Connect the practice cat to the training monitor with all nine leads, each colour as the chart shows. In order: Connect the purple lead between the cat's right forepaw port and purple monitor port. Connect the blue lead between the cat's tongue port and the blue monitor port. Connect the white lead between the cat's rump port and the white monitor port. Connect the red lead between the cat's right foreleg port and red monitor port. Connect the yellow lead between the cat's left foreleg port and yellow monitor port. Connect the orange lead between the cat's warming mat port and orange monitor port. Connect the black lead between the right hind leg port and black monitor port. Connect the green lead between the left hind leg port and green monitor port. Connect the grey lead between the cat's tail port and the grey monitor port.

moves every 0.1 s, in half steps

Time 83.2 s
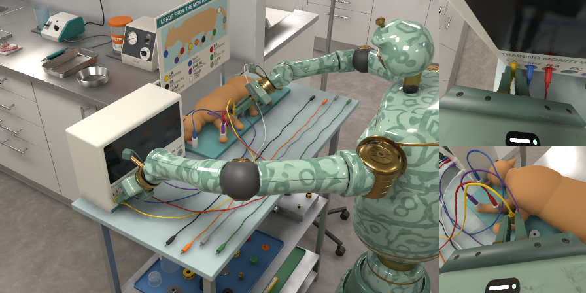C535 R511734633422558476471500596010e626691651 L424735519434572519556531576010e511672464

R502498500500500500511 L506500497500500500511
hold
hold
R508492501 L508490497
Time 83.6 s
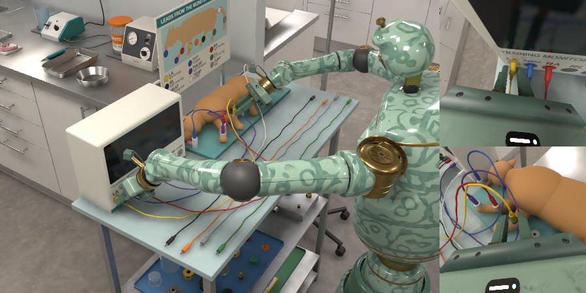C535 R511734633422558476471500596021e626691651 L424735519434572519556531576021e511672463

R521482505 L515480494
R543472502502500498500 L529472488500496498500
R562468493505498493500 L540472480502488498500
R578466493510494486500 L543476476506478497500
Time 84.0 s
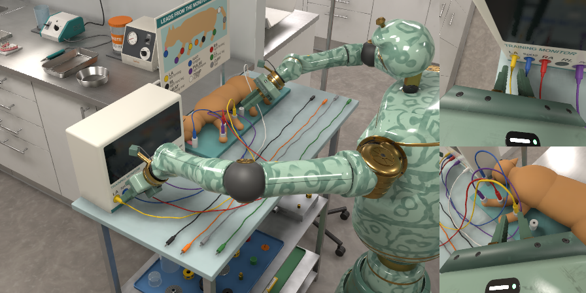C535 R521728633424561477470498595021e633687654 L431730516433573516552530580021e513668458

R588466496517490477500 L543482472508468497500
R589470504520488471500 L541488472508464497500
R587474512522486469500 L539490472505464495500
R579480517522486469500 L535494473505464495500
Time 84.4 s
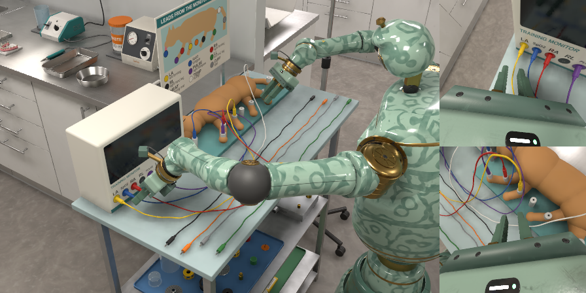C535 R539722635439577482461491592021e643677656 L439728510433574504531523592021e515665453

R574482522522486469500 L533494473507462495500
R570486525522488469500 L531496473508462497500
R566486527522488469500 L531498475508464497500
R564488527524488468500 L531498477507464495500
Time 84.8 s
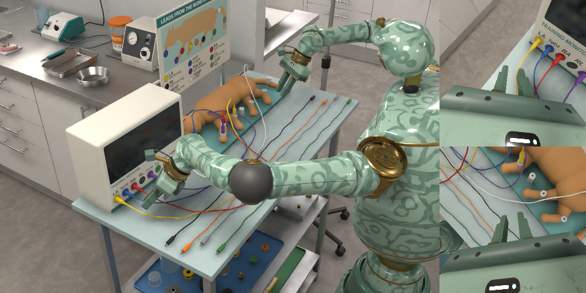C535 R554719640458590490451487586021e648669656 L446727505435576492506516598021e516664451

R563490530524488468500 L529498476507464495500
R561492532522488469500e503460492 L529498476508462497500
R559494534522488467500 L529500476508462497500
R560496536522488467500 L531500477505464495500
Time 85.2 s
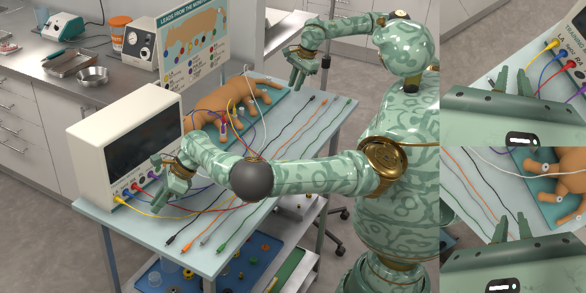C535 R566717647479598502441485579021e649662655 L452727500441578480480510597021e516662451

R558498538524488468500 L529500476505464495500
R558500538524488468500 L529500476508464497500
R558502538522488469500 L529502476508464497500
R558506540522488469500 L531502475507464495500
